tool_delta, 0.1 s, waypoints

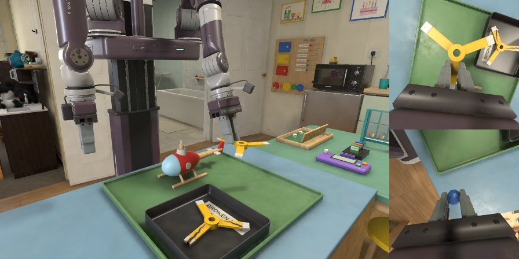R -277 217 559, 0 100 0, 53 0 -85, 27. L 115 222 647, 24 94 -25, -72 0 -69, 19. Base. Camera 380, 0 29 96, 100 -1 0

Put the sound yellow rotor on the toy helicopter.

R500500500499499499473 L451536474509499478481 B500500500
